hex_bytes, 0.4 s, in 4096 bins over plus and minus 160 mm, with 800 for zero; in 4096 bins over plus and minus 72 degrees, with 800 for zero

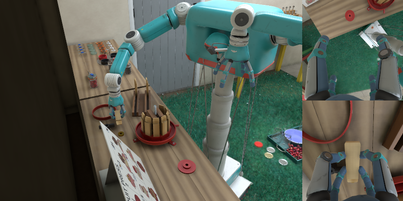R -211 795 1124, 1 100 -2, 84 -2 -54, 40, tips 0 -27 122, 26 0 123, 0 26 122, -27 0 122. L 281 420 805, 0 100 -1, -71 0 71, 126, tips 0 73 123, 73 0 123, 0 -73 123, -73 0 123. Base. Camera 1664, -2 53 85, 100 3 0

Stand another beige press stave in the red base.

8CCB7052C74F76B7BBCE0800800800800800800800800800800800800800800800800800800000800800800800800800800800800800800800800800800
